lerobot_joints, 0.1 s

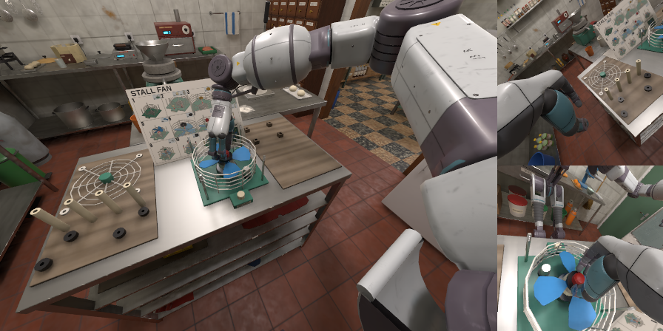R joints 143 49 -121 95 -39 77 80, 660 -224 112, 0 1 -100, -66 75 0, 34, tips 22 30 153, 30 84 155, 6 84 155. L joints 89 85 -35 116 93 -74 9, 619 438 284, 1 -1 -100, -93 38 -1, 18, tips 21 -31 153, 23 -84 155, 9 -54 93. Torso joints 364. Base. Head -33 45. Camera 225 -45 496, 60 -39 -70, -54 -84 0
{"right_j1.pos": 142.7, "right_j2.pos": 48.9, "right_j3.pos": -120.9, "right_j4.pos": 95.4, "right_j5.pos": -39.3, "right_j6.pos": 77.2, "right_j7.pos": 80.0, "right_grip.pos": 28, "right_thumb_x.pos": 22.0, "right_thumb_y.pos": 29.7, "right_thumb_z.pos": 153.3, "right_index_x.pos": 29.6, "right_index_y.pos": 84.0, "right_index_z.pos": 154.7, "right_middle_x.pos": 5.7, "right_middle_y.pos": 84.0, "right_middle_z.pos": 154.9, "left_j1.pos": 89.2, "left_j2.pos": 85.3, "left_j3.pos": -34.5, "left_j4.pos": 116.4, "left_j5.pos": 92.6, "left_j6.pos": -74.1, "left_j7.pos": 9.0, "left_grip.pos": 15, "left_thumb_x.pos": 21.5, "left_thumb_y.pos": -31.3, "left_thumb_z.pos": 153.0, "left_index_x.pos": 23.1, "left_index_y.pos": -84.4, "left_index_z.pos": 155.1, "left_middle_x.pos": 8.6, "left_middle_y.pos": -54.2, "left_middle_z.pos": 93.0, "t1.pos": 363.8, "forward.pos": 0.0, "left.pos": 0.0, "turn_left.pos": 0.0, "pan.pos": -33.0, "tilt.pos": 44.7}

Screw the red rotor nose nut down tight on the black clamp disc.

{"right_j1.pos": 140.6, "right_j2.pos": 44.8, "right_j3.pos": -118.8, "right_j4.pos": 92.4, "right_j5.pos": -42.0, "right_j6.pos": 87.8, "right_j7.pos": 66.1, "right_grip.pos": 31, "right_thumb_x.pos": 21.0, "right_thumb_y.pos": 29.7, "right_thumb_z.pos": 153.3, "right_index_x.pos": 29.6, "right_index_y.pos": 86.0, "right_index_z.pos": 154.7, "right_middle_x.pos": 5.7, "right_middle_y.pos": 85.1, "right_middle_z.pos": 155.0, "left_j1.pos": 89.1, "left_j2.pos": 85.4, "left_j3.pos": -34.5, "left_j4.pos": 116.4, "left_j5.pos": 92.6, "left_j6.pos": -74.1, "left_j7.pos": 8.9, "left_grip.pos": 15, "left_thumb_x.pos": 21.6, "left_thumb_y.pos": -30.9, "left_thumb_z.pos": 153.1, "left_index_x.pos": 23.0, "left_index_y.pos": -84.7, "left_index_z.pos": 155.2, "left_middle_x.pos": 8.6, "left_middle_y.pos": -54.2, "left_middle_z.pos": 93.1, "t1.pos": 363.7, "forward.pos": 0.0, "left.pos": -0.1, "turn_left.pos": 0.0, "pan.pos": -33.0, "tilt.pos": 44.7}
